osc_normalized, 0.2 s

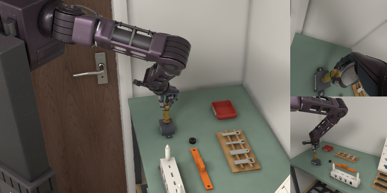R 403 -252 979, 0 -1 -100, 99 10 0, 18, tips 13 21 104, 20 52 105, 4 51 105, -8 35 47, -18 35 43. Base. Camera -755 -1163 2041, 62 54 -57, 64 -77 -4

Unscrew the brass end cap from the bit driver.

[-0.004, 0.002, 0.000, 0.008, 0.000, 0.684, 0.92, 0.000, 0.000, 0.000, 0.000, 0.000, 0.000, 0.000, 0.000, 0.000, 0.000, 0.000, 0.000, 0.000, 0.000, 0.000, 0.000, 0.000, 0.000]
